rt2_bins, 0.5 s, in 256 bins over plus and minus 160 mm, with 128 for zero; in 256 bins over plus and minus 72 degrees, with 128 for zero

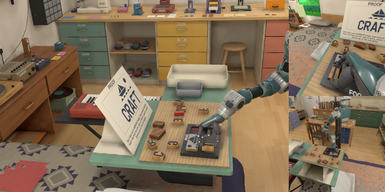R 416 -306 913, 37 38 -85, 69 -72 -2, 30, tips 14 15 125, 14 75 125, 6 45 63, -10 43 56, -22 41 51. Base. Camera 1283 646 1762, -46 -78 -43, -84 54 -6

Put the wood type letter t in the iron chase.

0 130 130 122 128 128 128 215 128 128 128 128 128 128 128 128 128 128 128 128 128 128 128 128 128 128
